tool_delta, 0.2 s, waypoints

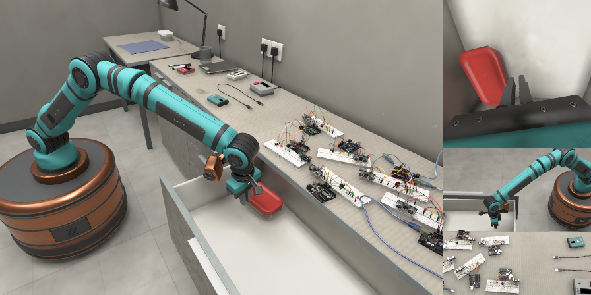R 78 657 624, 10 99 9, -77 13 -63, 10. Camera 756, 0 57 82, 100 0 0

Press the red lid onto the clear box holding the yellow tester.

R504498438491500500530
